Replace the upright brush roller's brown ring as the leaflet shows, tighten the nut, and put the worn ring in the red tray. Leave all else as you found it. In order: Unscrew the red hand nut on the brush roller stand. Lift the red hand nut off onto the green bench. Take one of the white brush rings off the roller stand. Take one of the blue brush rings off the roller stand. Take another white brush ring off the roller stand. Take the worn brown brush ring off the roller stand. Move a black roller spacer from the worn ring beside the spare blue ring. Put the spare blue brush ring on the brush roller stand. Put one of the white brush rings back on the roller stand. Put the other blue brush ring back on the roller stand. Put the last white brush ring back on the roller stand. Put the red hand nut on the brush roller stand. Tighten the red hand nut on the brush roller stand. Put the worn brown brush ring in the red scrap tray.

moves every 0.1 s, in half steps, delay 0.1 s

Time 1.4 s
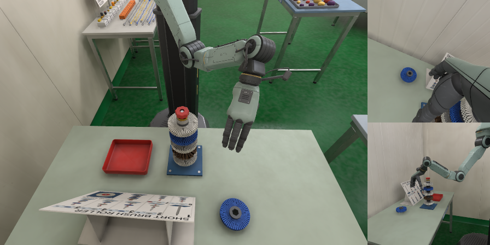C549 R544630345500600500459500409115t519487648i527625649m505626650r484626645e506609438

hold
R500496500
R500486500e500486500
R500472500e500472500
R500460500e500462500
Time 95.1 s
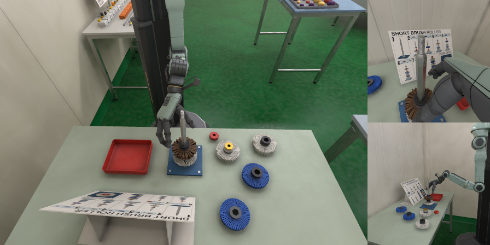C549 R490655362534587463425500433115t520487648i531625649m508626650r486548579e488637488

R513554487
R514542486
R513532487t500501501i500498501m500498500
R507520493t500504501i500495501m500495500
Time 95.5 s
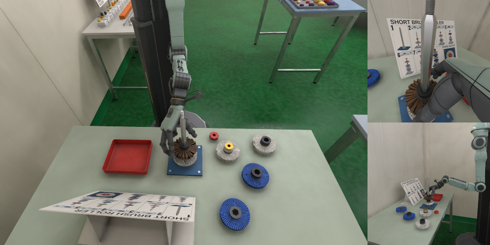C549 R492668360533587463425500434115t520487648i531625649m508626650r486548579e488636489

R503510497t500507501i500492501m500492500
Rt500508501i500495500m500490500
Ri500497499m500496499
Rt500501500i500501500m500501500
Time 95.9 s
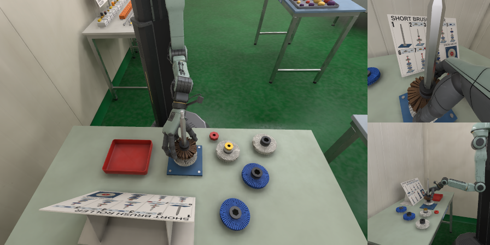C549 R493671359533587462425500434105t520494649i530618650m508618650r486548579e487637489

Rt500515502i500494501m500494500r500500499
Rt501530502i499486502m500485500r500500496
Rt501538501i499481502m500481499
Rt501535501r500500496
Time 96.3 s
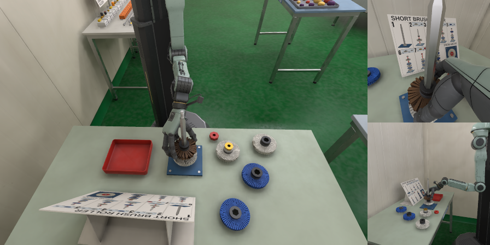C549 R493671359533586462425500434101t520497649i530617650m508617650r486548578e487637489

Rt501535500i499482502m500481499r500500497
R499496501t502533501m500482500r500500497
R499478501i499483502r500501497
R500454500t501532501r500501497
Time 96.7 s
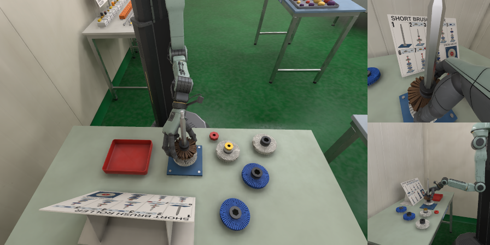C549 R493671359533586462425500434100t520497649i530617650m508617650r486548573e487636489

R499428499r500501497
R499410499
R500402500r500501498
R500400500
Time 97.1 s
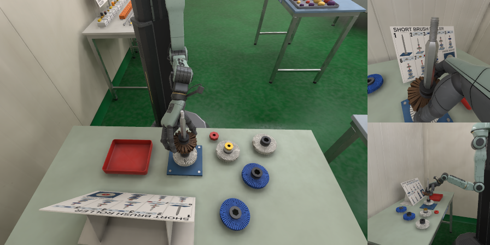C549 R493657359533586462425500434100t520497649i531616650m508616650r486550569e488637485

R500400500
R500400500m500483499r500501499
R500400500
R499400499
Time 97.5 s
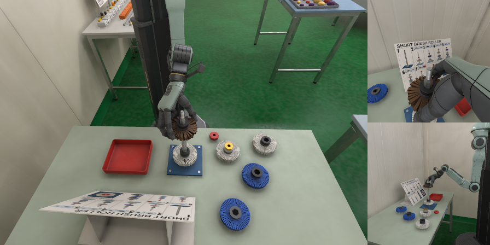C549 R493635359533586462425500434100t520497649i531616650m508616650r486551568e489637474

R499402499
R500408500
R500426500
R500450500
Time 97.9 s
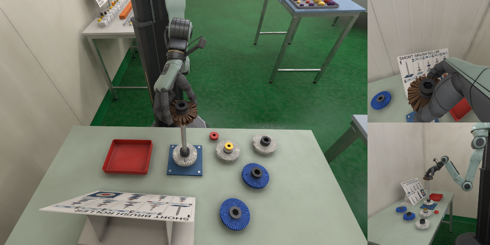C549 R493613359533586462425500434100t520497649i531616650m508616650r486551568e490634457

R500476500
R500492500
hold
hold
